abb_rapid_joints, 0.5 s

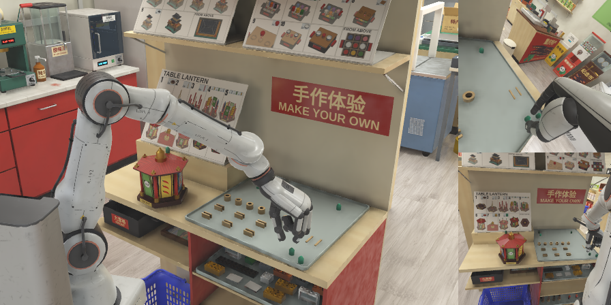R joints 49 9 115 -52 41 61, 378 -472 64, 0 3 -100, 0 -100 -3, 6, tips 22 46 177, 22 86 178, 9 62 106, -14 57 94, -30 56 85. Torso joints 453. Base. Camera -814 -572 831, 90 21 -39, 22 -97 0
MoveAbsJ [49.2,8.9,115.3,-52.3,40.5,60.9], vmax, fine, tool0;
g_MoveTo 6.3;
Set_thumb [21.7,46.4,176.9];
Set_index [22.1,86.5,178.3];
Set_middle [8.8,61.7,105.5];
Set_ring [-14.1,57.5,94.2];
Set_little [-30.2,55.9,84.9];
Set_torso [453.1];
Set_base [0.0,0.0,0.0];

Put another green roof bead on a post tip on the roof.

MoveAbsJ [50.0,9.9,115.8,-55.0,38.7,64.3], vmax, fine, tool0;
g_MoveTo 6.5;
Set_thumb [21.8,46.3,176.9];
Set_index [21.9,86.6,178.3];
Set_middle [8.9,61.8,106.0];
Set_ring [-14.1,57.4,94.4];
Set_little [-29.8,55.9,85.1];
Set_base [-0.1,-0.1,0.0];
